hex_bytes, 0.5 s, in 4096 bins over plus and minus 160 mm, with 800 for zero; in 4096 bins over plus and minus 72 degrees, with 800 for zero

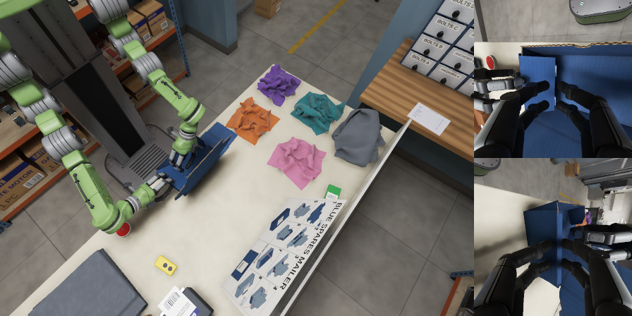R -288 942 374, 53 51 68, 30 -86 40, 11, tips 19 -8 142, 18 19 147, -18 19 147, -18 -10 142. L -239 926 441, -29 89 -36, 55 46 70, 11, tips 18 14 146, 18 -13 146, -18 -14 147, -18 14 147. Base. Camera 1806, -2 89 45, 100 2 0

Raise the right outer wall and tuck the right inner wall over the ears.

80E7C981F7787F9802FFF8008008008007D77E28007DF7DB8008167ED7FD805808800800800E92800800800800800800800800800800800800800800800
